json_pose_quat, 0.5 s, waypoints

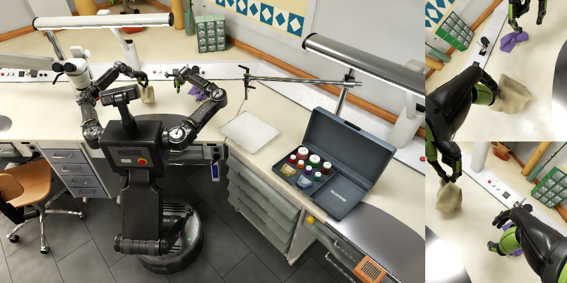R 590 -104 156, 2 22 -97, 95 30 9, 41, tips 15 19 124, 24 75 125, 7 75 125, -10 40 66, -22 39 60. L 622 126 153, 3 -4 -100, -70 72 -5, 0, tips 17 -47 122, 16 -59 126, 4 -50 123, -10 -43 56, -22 -42 51. Base. Camera -938 -536 1235, 69 10 -71, 8 -99 -6
{"right": {"position": [0.590, -0.104, 0.156], "rotation": [0.057, -0.581, -0.806, -0.098], "gripper": 0.041, "thumb": [0.015, 0.019, 0.124], "index": [0.024, 0.075, 0.125], "middle": [0.007, 0.075, 0.125], "ring": [-0.010, 0.040, 0.066], "little": [-0.022, 0.039, 0.060]}, "left": {"position": [0.622, 0.126, 0.153], "rotation": [0.007, -0.376, 0.926, -0.023], "gripper": 0.000, "thumb": [0.017, -0.047, 0.122], "index": [0.016, -0.059, 0.126], "middle": [0.004, -0.050, 0.123], "ring": [-0.010, -0.043, 0.056], "little": [-0.022, -0.042, 0.051]}, "base": [0.000, 0.000, 0.000]}

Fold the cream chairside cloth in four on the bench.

{"right": {"position": [0.590, -0.104, 0.157], "index": [0.024, 0.074, 0.125], "little": [-0.021, 0.039, 0.060]}, "left": {"position": [0.652, 0.123, 0.162], "rotation": [0.018, -0.510, 0.859, -0.035], "thumb": [0.020, -0.074, 0.106], "index": [0.020, -0.037, 0.117], "middle": [0.005, -0.038, 0.115], "ring": [-0.010, -0.042, 0.056], "little": [-0.021, -0.041, 0.052]}}
